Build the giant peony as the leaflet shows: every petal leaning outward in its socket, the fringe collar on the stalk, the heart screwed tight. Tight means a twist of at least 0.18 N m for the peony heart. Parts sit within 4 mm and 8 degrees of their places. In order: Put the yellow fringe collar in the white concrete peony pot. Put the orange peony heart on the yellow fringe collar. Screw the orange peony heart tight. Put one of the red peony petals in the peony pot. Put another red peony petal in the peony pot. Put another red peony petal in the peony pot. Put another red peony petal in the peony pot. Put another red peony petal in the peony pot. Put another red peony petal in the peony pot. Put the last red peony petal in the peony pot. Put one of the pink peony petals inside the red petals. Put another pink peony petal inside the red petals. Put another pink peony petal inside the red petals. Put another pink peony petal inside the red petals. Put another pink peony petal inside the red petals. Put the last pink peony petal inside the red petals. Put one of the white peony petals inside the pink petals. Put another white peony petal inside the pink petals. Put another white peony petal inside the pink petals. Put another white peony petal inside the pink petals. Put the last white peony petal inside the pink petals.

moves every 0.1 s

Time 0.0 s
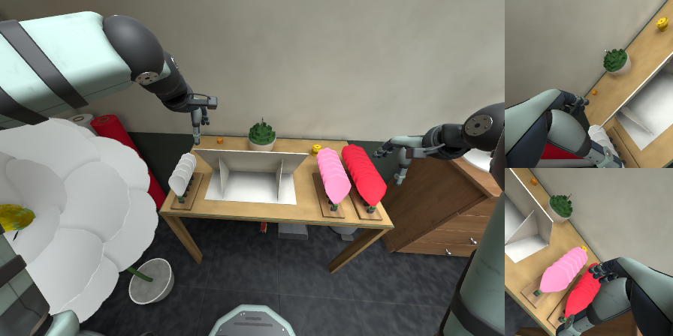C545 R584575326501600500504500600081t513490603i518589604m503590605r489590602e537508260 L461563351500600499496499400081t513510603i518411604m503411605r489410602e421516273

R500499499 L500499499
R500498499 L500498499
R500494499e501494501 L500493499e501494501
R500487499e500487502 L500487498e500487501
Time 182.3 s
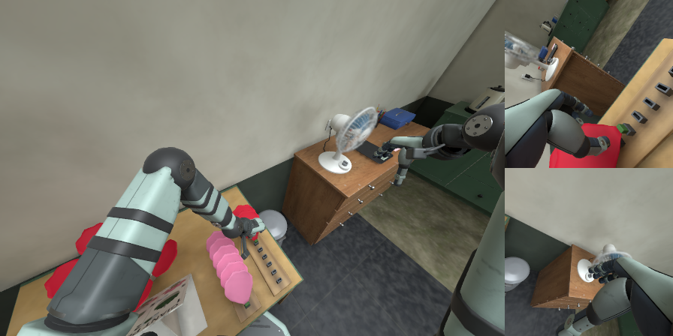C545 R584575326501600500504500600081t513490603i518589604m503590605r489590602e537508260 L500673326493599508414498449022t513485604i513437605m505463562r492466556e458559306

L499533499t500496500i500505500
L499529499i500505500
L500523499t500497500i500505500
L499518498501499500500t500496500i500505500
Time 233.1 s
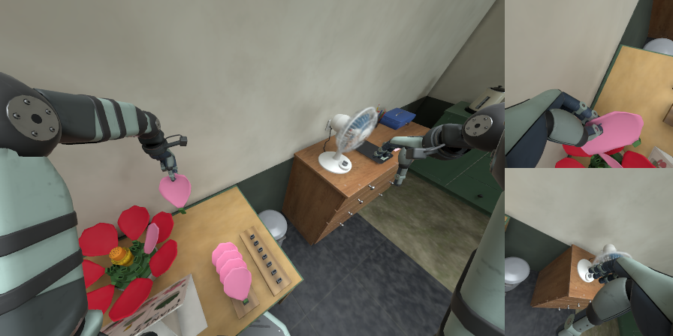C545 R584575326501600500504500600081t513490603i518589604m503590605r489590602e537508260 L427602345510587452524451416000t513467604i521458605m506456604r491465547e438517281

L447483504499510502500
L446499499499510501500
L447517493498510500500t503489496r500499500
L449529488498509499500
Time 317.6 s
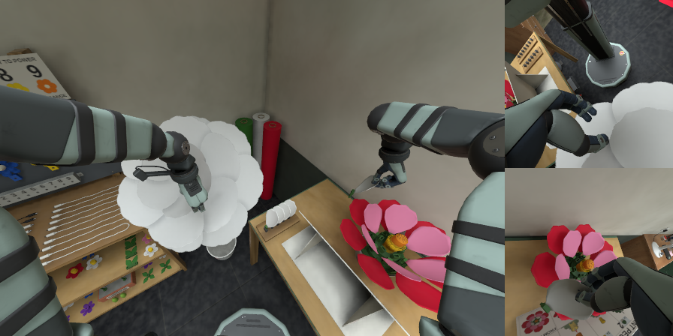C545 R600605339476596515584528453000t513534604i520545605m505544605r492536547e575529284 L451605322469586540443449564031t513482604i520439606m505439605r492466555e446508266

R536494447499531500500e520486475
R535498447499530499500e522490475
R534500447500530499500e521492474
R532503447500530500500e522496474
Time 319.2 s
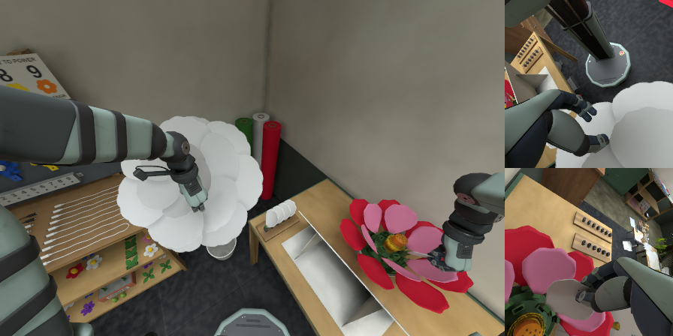C545 R631632290502596528497528404000t512534604i519545605m505544605r492537547e607536259 L451605322469586540443449564031t513482604i520439606m505439605r492466555e445508266

hold
hold
hold
hold
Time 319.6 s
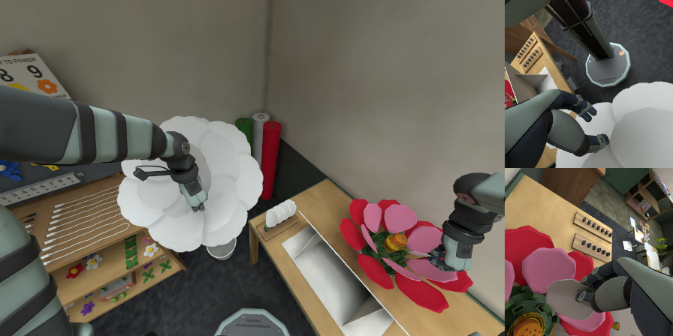C545 R631632291502596528497528404000t512534604i519545605m505544605r492537547e607536259 L451605323469586540443449564031t513482604i520439606m505439605r492466555e446508266

R498499499
R498498499
R498498499
hold
hold
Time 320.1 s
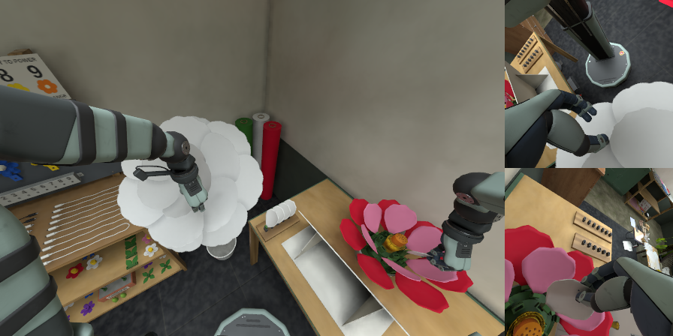C545 R630632291502596528497528404000t512534604i519545605m505544605r492537547e607536259 L451605323469586540443449564031t513482604i520439606m505439605r492466555e446508266

R498504501500497500500
R498508502500495501500
R499506501500496501500
R499502499t499511496i500497499m500492496
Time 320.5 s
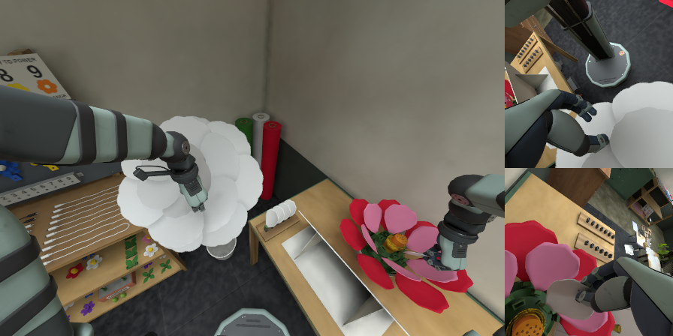C545 R630635292500596528501528404000t512534604i519545605m505544605r492537547e607537261 L451605323469586540443449564031t513482604i520439606m505439605r492466555e446508266

hold
hold
hold
hold
R499499500499500501500
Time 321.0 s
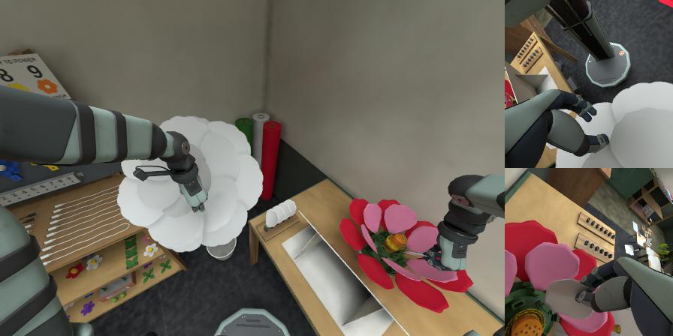C545 R630635292500596528502528404000t512534604i520545605m507543605r492537547e607537261 L451605323469586540443449564031t513482604i520439606m505439605r492466555e446508266

R498500500
R498503499
R499507498
R499513498
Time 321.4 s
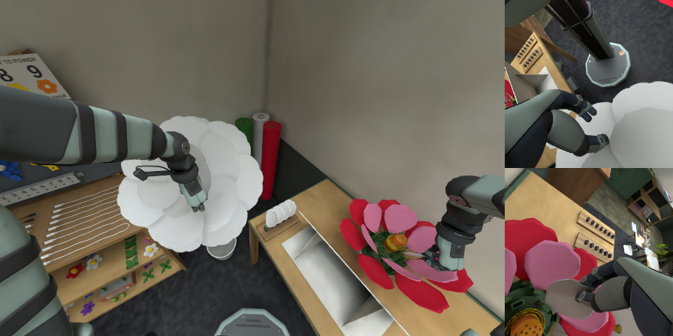C545 R630637292499596527501527404000t512534604i520545605m507543605r492537547e607539262 L451605322469586540443449564031t513482604i520439606m505439605r492466555e446508266

R499515499
R499512499
R499506499
R499502499
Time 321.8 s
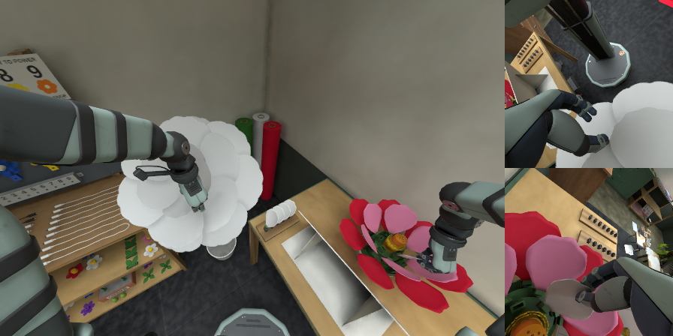C545 R630642292499596527501527404000t512534604i520545605m507543605r492537547e608542263 L451605322469586540443449564031t513482604i520439606m505439605r492466555e445508266

hold
Rt499511496i499498499m497491495
R499499499
Rt500508497m499493496
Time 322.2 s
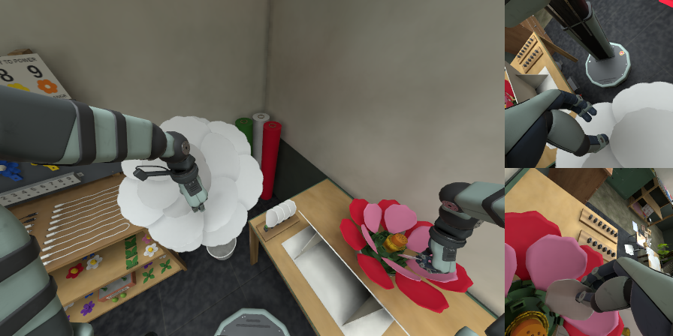C545 R630642292499596527501527404000t512534604i520545605m504543605r492537547e609542264 L451605323469586540443449564031t513482604i520439606m505439605r492466555e446508266

Rt500503499i500499500m502498499
Rt501500500i501500500m503501500
R499498498t500499500i500501500m501501500
Ri500501500m501501500
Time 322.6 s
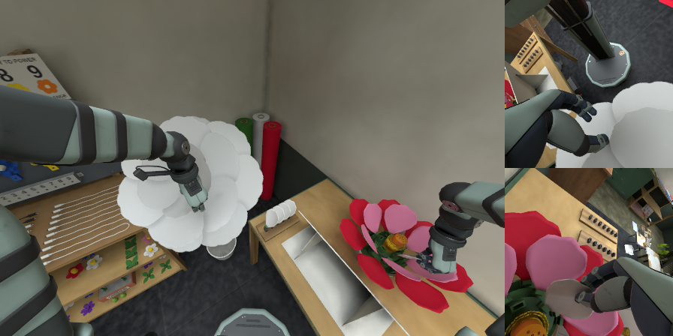C545 R630642292499596527501527404000t513533605i520546605m506545606r492537547e609542263 L451605323469586540443449564031t513482604i520439606m505439605r492466555e446508266

R499499499t500499500i500501500m500501500
Rt500497500i500503500m501503500
R498497498t500493499i500507500m500509499r500499502
R498494497t500491499i500510500m499511499r500498505
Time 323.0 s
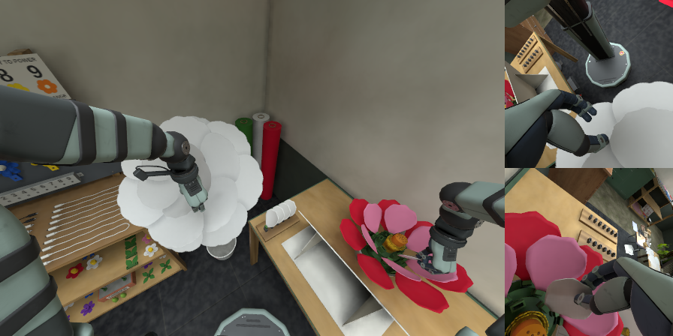C545 R630642292499596527501527404006t513530605i520549605m507548605r492536547e609542263 L451605322469586540443449564031t513482604i520439606m505439605r492466555e446508266

R499488494t500489500i500512501m499512500r500498505
R499481492t500490500i500510500m499509500r500498506
R496478493500499501500i500505500r500499504
R493480496500497500500t500497500
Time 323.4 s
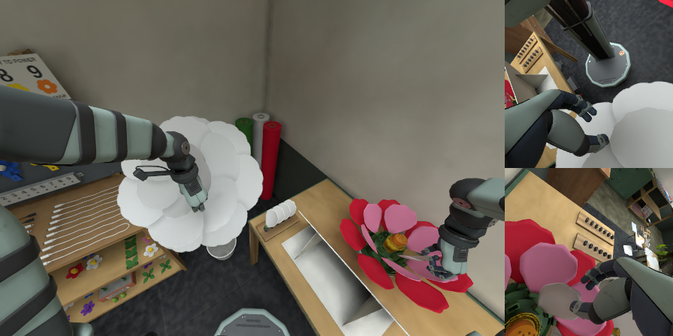C545 R630636290499596527501527404028t513520604i520561605m506560605r492534553e608537259 L451605322469586540443449564031t513482604i520439606m505439605r492466555e445508266

R486488506500493500500
R479495516500489500500r500500501
R470498526500483500500
R463499532500477500500
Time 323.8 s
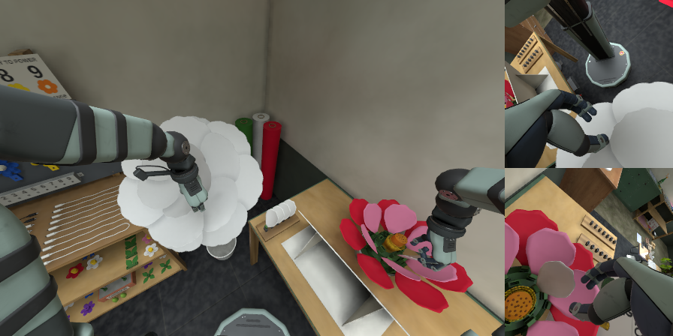C545 R620632296494596526518527406031t512518604i520561605m506561605r492534555e603534264 L451605323469586540443449564031t513482604i520439606m505439605r492466555e445508267

R459499537500471500500
R455498540501467500500
R452498542501466501500
R451499543501466501500
